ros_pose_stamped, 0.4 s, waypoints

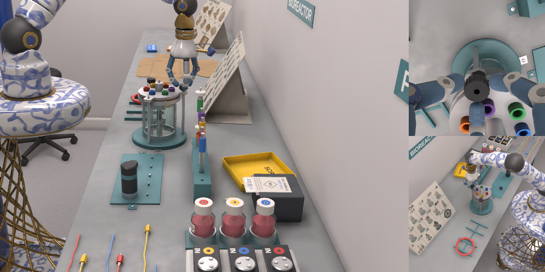R 517 149 199, -1 -1 -100, -67 -74 1, 31, tips 0 -24 146, 20 12 147, -20 12 146. Base. Camera 702 -1297 668, -7 91 -41, 100 9 3
pose: {position: {x: 0.5168, y: 0.1490, z: 0.1987}, orientation: {x: 0.933, y: -0.361, z: -0.002, w: 0.007}}
gripper: {position: 0.0309}
thumb: {thumb_x: 0.0000, thumb_y: -0.0239, thumb_z: 0.1463}
index: {index_x: 0.0198, index_y: 0.0121, index_z: 0.1468}
middle: {middle_x: -0.0200, middle_y: 0.0117, middle_z: 0.1462}
base: {forward: 0.0000, left: 0.0000, turn_left: 0.000}

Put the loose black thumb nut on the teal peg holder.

pose: {position: {x: 0.5170, y: 0.1489, z: 0.1991}, orientation: {x: 0.708, y: -0.706, z: -0.001, w: 0.004}}
gripper: {position: 0.0303}
thumb: {thumb_x: 0.0000, thumb_y: -0.0222, thumb_z: 0.1462}
index: {index_x: 0.0199, index_y: 0.0122, index_z: 0.1468}
middle: {middle_x: -0.0201, middle_y: 0.0118, middle_z: 0.1462}
base: {forward: 0.0000, left: 0.0001, turn_left: 0.000}
